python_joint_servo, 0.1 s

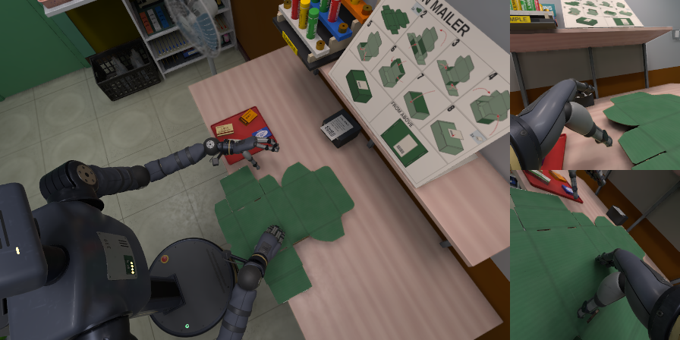R joints 14 31 -38 111 27 -53 12, 484 -82 869, 12 14 -98, 81 55 18, 96, tips 15 -14 122, 21 106 124, 4 108 126, -13 107 122, -28 104 102. L joints 11 21 -6 85 99 -26 -48, 629 194 950, 53 -64 -56, -74 -1 -68, 96, tips 15 12 123, 21 -106 124, 4 -106 125, -13 -107 122, -28 -104 102. Torso joints 778. Base. Camera 444 -243 1926, 11 39 -91, 89 -44 -7
right.servo_j([0.240, 0.542, -0.667, 1.933, 0.479, -0.928, 0.203])
right.gripper.move(0.096)
right.move_thumb(0.015, -0.014, 0.122)
right.move_index(0.021, 0.106, 0.124)
right.move_middle(0.004, 0.108, 0.126)
right.move_ring(-0.013, 0.107, 0.122)
right.move_little(-0.028, 0.104, 0.102)
left.servo_j([0.186, 0.373, -0.113, 1.490, 1.722, -0.462, -0.833])
left.gripper.move(0.096)
left.move_thumb(0.015, 0.012, 0.123)
left.move_index(0.021, -0.106, 0.124)
left.move_middle(0.004, -0.106, 0.125)
left.move_ring(-0.013, -0.107, 0.122)
left.move_little(-0.028, -0.104, 0.102)
torso.move(0.778)
base.move(0.000, 0.000, 0.000)

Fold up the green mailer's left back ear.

right.servo_j([0.127, 0.543, -0.649, 1.948, 0.312, -0.748, 0.194])
right.move_thumb(0.015, -0.012, 0.123)
right.move_middle(0.003, 0.109, 0.126)
left.servo_j([0.211, 0.310, -0.103, 1.409, 1.750, -0.481, -0.934])
left.move_middle(0.004, -0.105, 0.125)
